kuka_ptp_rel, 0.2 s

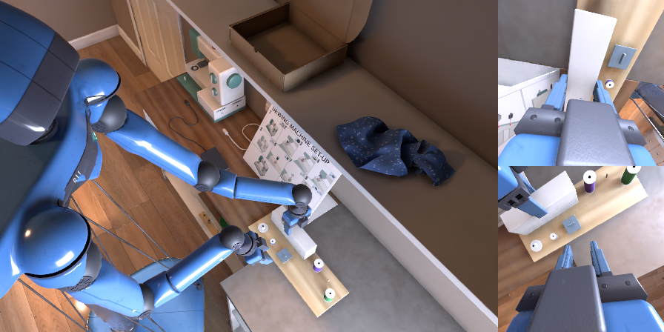R joints -29 3 104 -9 -79 17, 519 -14 911, 50 10 -86, 19 -98 0, 36. L joints -11 38 48 0 -86 -48, 638 110 857, 0 0 -100, -86 -51 0, 51. Torso joints 737. Base. Camera 425 -552 2168, 4 59 -81, 100 -6 0

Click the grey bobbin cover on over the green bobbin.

R: PTP_REL {A1 0.80, A2 1.66, A3 -3.08, A4 1.87, A5 1.87, A6 -3.48}
L: PTP_REL {A1 0.24, A2 -1.38, A3 5.72, A4 0.02, A5 -4.34, A6 -0.23}
L: GRIP(41.6)
